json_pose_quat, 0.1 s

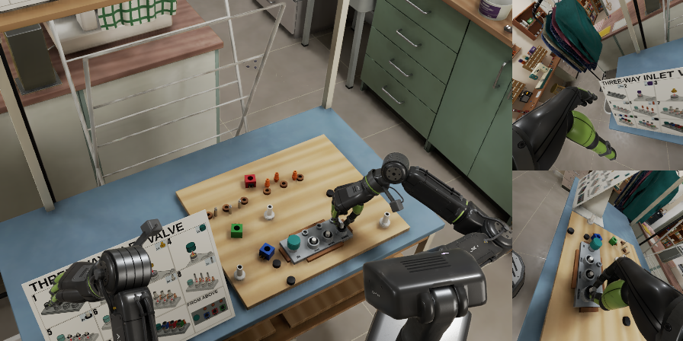R 258 -447 74, 3 1 -100, 85 52 3, 0, tips 15 37 124, 16 59 125, 7 45 65, -10 42 57, -22 42 52. L 566 163 371, 0 0 -100, -100 0 0, 96, tips 15 12 123, 21 -106 124, 4 -106 125, -13 -107 122, -28 -104 102. Base. Camera 112 527 1287, 26 -63 -73, -91 -42 3
{"right": {"position": [0.258, -0.447, 0.074], "rotation": [0.009, 0.488, 0.873, 0.011], "gripper": 0.000, "thumb": [0.015, 0.037, 0.124], "index": [0.016, 0.059, 0.125], "middle": [0.007, 0.045, 0.065], "ring": [-0.010, 0.042, 0.057], "little": [-0.022, 0.042, 0.052]}, "left": {"position": [0.566, 0.163, 0.371], "rotation": [0.001, 0.708, -0.706, -0.001], "gripper": 0.096, "thumb": [0.015, 0.012, 0.123], "index": [0.021, -0.106, 0.124], "middle": [0.004, -0.106, 0.125], "ring": [-0.013, -0.107, 0.122], "little": [-0.028, -0.104, 0.102]}, "base": [0.000, 0.000, 0.000]}

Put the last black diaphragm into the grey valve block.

{"right": {"position": [0.258, -0.449, 0.072], "thumb": [0.016, 0.044, 0.122], "index": [0.017, 0.052, 0.123], "little": [-0.021, 0.041, 0.053]}, "left": {"position": [0.566, 0.164, 0.371], "rotation": [0.001, 0.708, -0.706, 0.000]}}
